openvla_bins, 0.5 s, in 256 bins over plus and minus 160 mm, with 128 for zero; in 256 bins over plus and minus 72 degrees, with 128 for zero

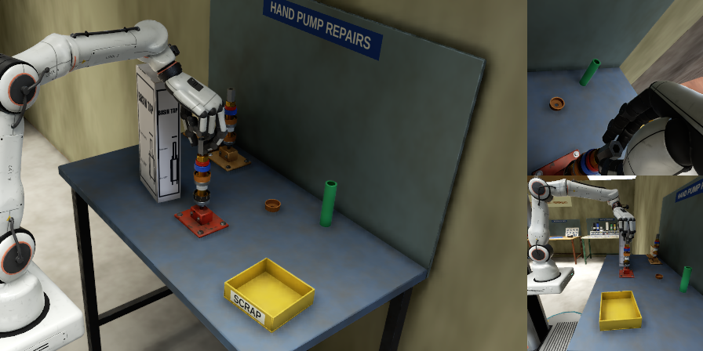R -163 -91 1575, -7 86 50, 96 20 -21, 20, tips 22 45 177, 33 87 178, 9 87 178, -14 57 94, -30 56 85. Camera 981, 7 -86 -50

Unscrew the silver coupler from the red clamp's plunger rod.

128 128 127 132 79 100 4 129 140 124 127 123 126 128 124 126 128 128 125 128 128 125
